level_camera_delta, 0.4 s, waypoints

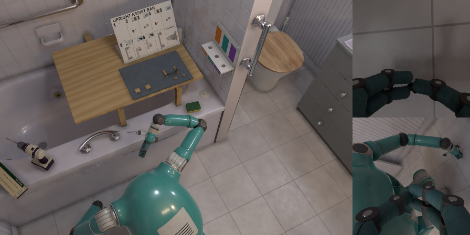R -175 1650 754, -42 54 -73, -11 77 63, 0, tips 0 -6 145, 12 5 146, -12 4 146. L -502 2293 555, -1 100 -1, -96 -1 -29, 1, tips 0 11 129, 12 -6 129, -12 -8 130. Base. Camera 2329, 2 85 53, 100 -2 0

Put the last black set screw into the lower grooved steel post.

R500489499t500501499i500498499m500499499 L500359502500500500499t500498499i500499499m500502499
